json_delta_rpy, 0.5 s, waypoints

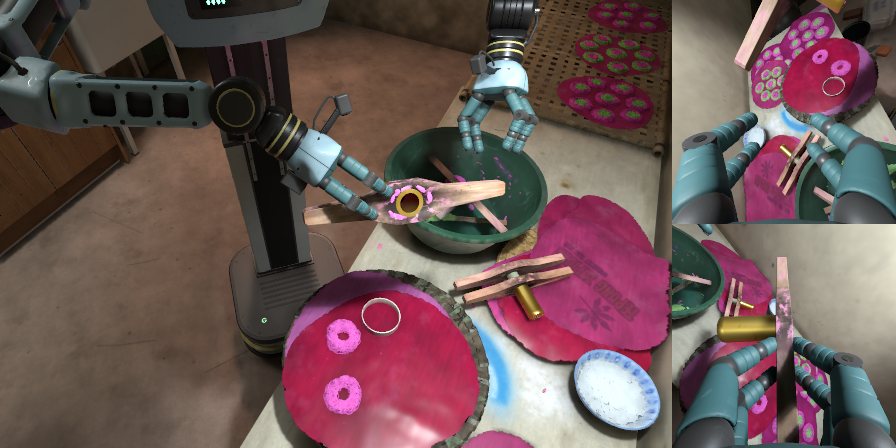R 504 102 471, 42 70 -57, 83 -4 56, 10, tips 18 -12 130, 19 14 130, -19 15 130, -19 -12 130. L 415 352 437, 66 -31 -69, -73 -48 -48, 54, tips 19 35 131, 19 -35 131, -19 -35 131, -19 35 131. Camera 879 -62 917, -60 18 -78, 29 96 -1

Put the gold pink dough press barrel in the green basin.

{"right": {"position": {"x": 0.7, "y": -1.3, "z": 0.5}, "rotation": {"roll": 0.2, "pitch": 0.0, "yaw": 0.0}, "grip": 0.00, "thumb": {"thumb_x": 0.1, "thumb_y": 35.4, "thumb_z": -23.3}, "index": {"index_x": 0.0, "index_y": -48.8, "index_z": -58.8}, "middle": {"middle_x": 0.0, "middle_y": -49.6, "middle_z": -51.7}, "ring": {"ring_x": 0.0, "ring_y": 47.3, "ring_z": -43.2}}, "left": {"position": {"x": 47.8, "y": -88.7, "z": 95.4}, "rotation": {"roll": 2.1, "pitch": -1.8, "yaw": -31.2}, "grip": 0.49, "index": {"index_x": 0.0, "index_y": -0.3, "index_z": 0.0}, "middle": {"middle_x": 0.0, "middle_y": -0.7, "middle_z": 0.2}, "ring": {"ring_x": 0.0, "ring_y": 0.5, "ring_z": -0.2}}}
